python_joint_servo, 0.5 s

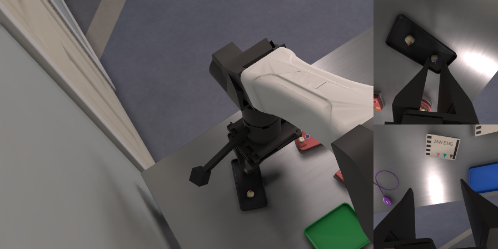R joints 1 25 73 82 90 1, 399 -296 127, 0 0 -100, 1 100 0, 75. L joints -1 27 93 61 91 -89, 434 352 26, -2 1 -100, 100 4 -2, 20. Camera 190 446 669, 51 -6 -86, -49 -84 -23
right.servo_j([0.011, 0.433, 1.270, 1.433, 1.571, 0.017])
right.gripper.move(0.075)
left.servo_j([-0.016, 0.464, 1.631, 1.063, 1.581, -1.549])
left.gripper.move(0.020)

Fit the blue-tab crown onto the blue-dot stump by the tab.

left.servo_j([-0.016, 0.466, 1.629, 1.063, 1.581, -1.549])
left.gripper.move(0.000)
